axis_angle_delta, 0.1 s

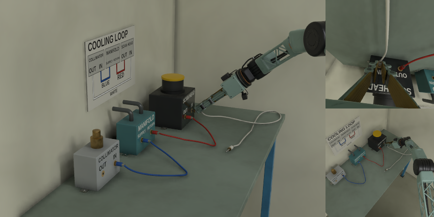R 973 -799 70, 77 3 -64, -4 100 0, 13. Base. Camera 356 1280 787, 34 -88 -32, -93 -36 1

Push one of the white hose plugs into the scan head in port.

position: 1.5 0.0 0.0; rotation: -0.24 -0.97 -0.07 1.6; gripper: 0.0
base: 0.0 0.0 0.0
